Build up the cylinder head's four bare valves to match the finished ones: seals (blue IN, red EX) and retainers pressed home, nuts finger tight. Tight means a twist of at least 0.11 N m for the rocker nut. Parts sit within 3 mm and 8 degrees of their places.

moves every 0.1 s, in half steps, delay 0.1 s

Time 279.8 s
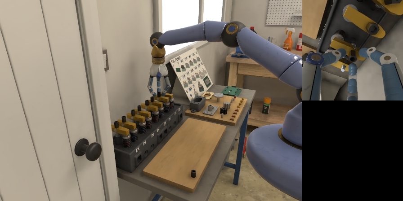C524 R506606514500600500414500551030t500477647i520511647m480512646e577534474

R500500500500508500500t500509500i492496500m507496500
R500500500500514500500t500505500i496498500m503498500
R500500500500516500500t500510496i487493494m512493495
R500498500500516500500t500502500i498499500m501499500
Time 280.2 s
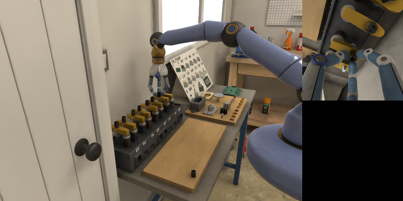C524 R506606514500600500418500557019t500483647i515509647m484509646e577533474

R500498498500510500500t500502501m503498501
R500498500t500503499i495497498m503498499
Rt500517490i478487485m520488486
R500500500500506500500t500526482i467481472m531482473
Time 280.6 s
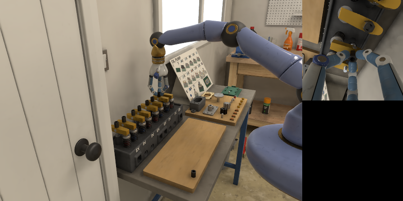C524 R506606514500600500421500562013t500485647i513507646m488507646e577533474

R500498500500538502500t500520487i474485480m524487482
R500498500500572502500t500520487i474485480m524487482
R500496500498588500500t500522486i473484478m525485480e497498494
R500496500498590500500t500525483i469482473m529483475
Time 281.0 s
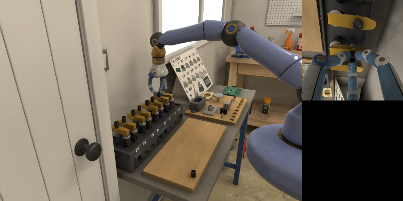C524 R506606513500600500448500585009t500487645i511507645m490506644e576532473

R500496500500590500500t500528481i466481469m532482471
R500496500502586500500t500529479i465480466m533481468
R500496500500558502500i465480467m533481469
R500496500500526502500
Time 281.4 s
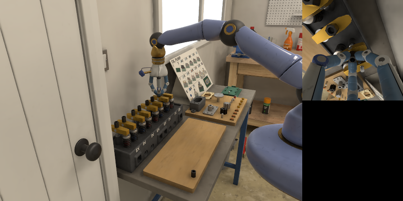C524 R506606513501600500508500600009t500487645i511506645m490506644e575532471

R500496500500510500500
R500496500500508500500
R500496502500508500500
R500496502500508500500
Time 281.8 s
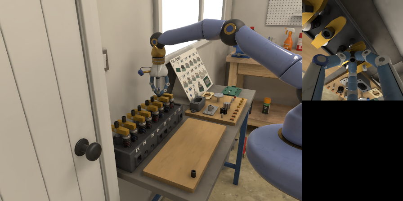C524 R507606513500600500517500598009t500487645i511507645m490506644e575531471

R500496500500508500500
R500496500500508500500
R500496500500508500500
R500496500500508500500
